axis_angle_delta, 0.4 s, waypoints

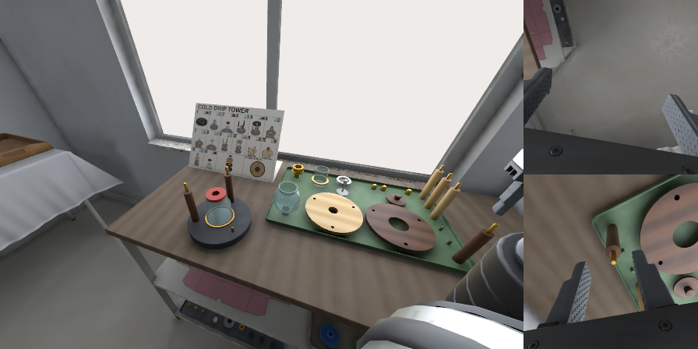R 70 -613 201, 0 0 -100, 88 47 0, 42. L 307 274 471, 0 -1 -100, -34 94 -1, 110. Base. Head -31 35. Camera 116 -45 466, 71 -42 -57, -51 -86 0

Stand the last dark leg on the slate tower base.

right position: 0.9 -1.6 -6.9
base: 0.0 0.0 0.0
